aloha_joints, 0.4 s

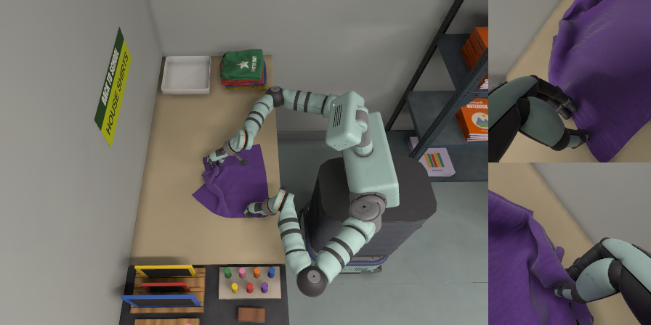R joints 92 47 -60 96 64 -85 86, 688 -68 830, 21 2 -98, 96 16 21, 0, tips 12 30 105, 17 41 105, 4 42 106. L joints 95 74 -70 134 82 -91 107, 514 148 813, 0 0 -100, -99 13 0, 26, tips 12 -20 105, 18 -58 106, 3 -59 105. Torso joints 91. Base. Camera 543 697 2129, 1 -52 -86, -100 0 -1
[1.658, 1.288, -1.225, 2.338, 1.432, -1.591, 1.875, 0.32, 0.012, -0.020, 0.105, 0.018, -0.058, 0.106, 0.003, -0.059, 0.105, 1.604, 0.817, -1.041, 1.667, 1.122, -1.488, 1.503, 0.00, 0.012, 0.030, 0.105, 0.017, 0.041, 0.105, 0.004, 0.042, 0.106, 0.091, 0.000, 0.000, 0.000]

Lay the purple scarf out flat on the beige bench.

[1.648, 1.300, -1.218, 2.347, 1.424, -1.564, 1.835, 0.33, 0.013, -0.019, 0.105, 0.018, -0.058, 0.106, 0.003, -0.059, 0.105, 1.636, 0.803, -1.023, 1.561, 1.288, -1.428, 1.294, 0.00, 0.015, 0.056, 0.094, 0.016, 0.027, 0.098, 0.004, 0.034, 0.102, 0.091, 0.000, 0.000, 0.000]
